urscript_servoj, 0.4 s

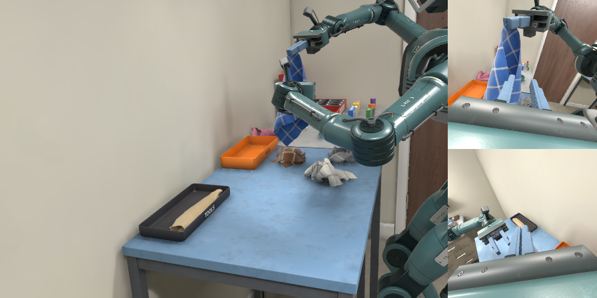R joints 131 40 -116 113 -79 11 20, 492 14 402, 48 82 -32, 86 -50 0, 2. L joints 50 56 -47 107 148 -50 -71, 440 97 301, 2 -100 -3, -100 -2 -2, 32. Torso joints 372. Base. Camera 125 1398 499, 40 -87 -28, -92 -40 -7
servoj([2.2873, 0.7010, -2.0246, 1.9704, -1.3827, 0.1866, 0.3405]) # right
rq_move(251) # right
servoj([0.8781, 0.9849, -0.8125, 1.8678, 2.5880, -0.8805, -1.2476]) # left
rq_move(181) # left
set_torso([0.372])
set_base([0.000, 0.000, 0.0000])

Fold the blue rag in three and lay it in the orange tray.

servoj([2.2843, 0.7019, -2.0233, 1.9707, -1.3819, 0.1857, 0.3368]) # right
rq_move(255) # right
servoj([0.8482, 0.8881, -0.7825, 1.8491, 2.5190, -0.8741, -1.2163]) # left
set_base([0.000, 0.000, 0.0001])
